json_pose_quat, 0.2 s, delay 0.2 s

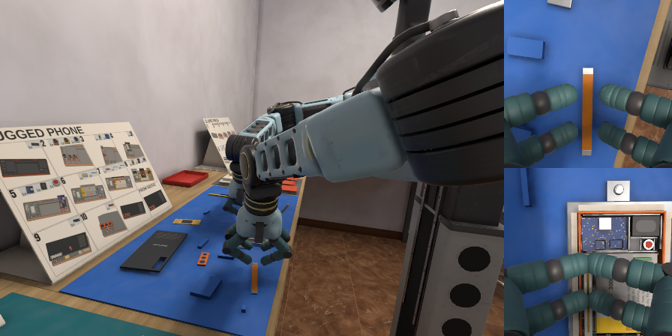R 398 -29 24, -1 -38 -93, -100 2 0, 0, tips 19 -5 108, 19 5 108, -19 7 109, -19 -7 109. L 323 203 30, 6 -30 -95, -98 -20 0, 15, tips 19 15 109, 19 -15 109, -19 -16 109, -19 16 109. Base. Camera 238 708 326, 20 -96 -21, -97 -21 6
{"right": {"position": [0.398, -0.029, 0.024], "rotation": [0.138, 0.688, -0.700, 0.135], "gripper": 0.000, "thumb": [0.019, -0.005, 0.108], "index": [0.019, 0.005, 0.108], "middle": [-0.019, 0.007, 0.109], "ring": [-0.019, -0.007, 0.109]}, "left": {"position": [0.323, 0.203, 0.030], "rotation": [0.096, 0.764, -0.627, 0.119], "gripper": 0.015, "thumb": [0.019, 0.015, 0.109], "index": [0.019, -0.015, 0.109], "middle": [-0.019, -0.016, 0.109], "ring": [-0.019, 0.016, 0.109]}, "base": [0.000, 0.000, 0.000]}

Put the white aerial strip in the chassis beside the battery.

{"right": {"position": [0.408, -0.029, 0.027], "gripper": 0.010, "thumb": [0.019, -0.013, 0.109], "index": [0.019, 0.013, 0.109], "middle": [-0.019, 0.014, 0.109], "ring": [-0.019, -0.014, 0.109]}, "left": {"thumb": [0.019, 0.016, 0.109], "index": [0.019, -0.016, 0.109], "ring": [-0.019, 0.016, 0.108]}}
